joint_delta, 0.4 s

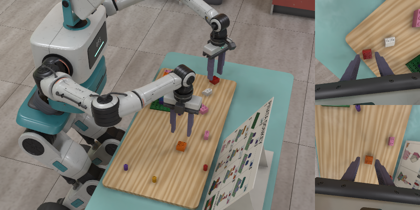R joints 101 33 -97 87 -80 89 -31, 509 -165 90, -1 1 -100, 100 -10 -1, 49. L joints 109 30 -123 69 -66 75 -3, 573 248 55, 0 0 -100, -56 -83 0, 49. Torso joints 197. Base. Camera 733 -1436 1348, -18 73 -66, 97 24 0

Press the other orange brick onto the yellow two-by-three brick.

R478512469500479459489500 B500500500
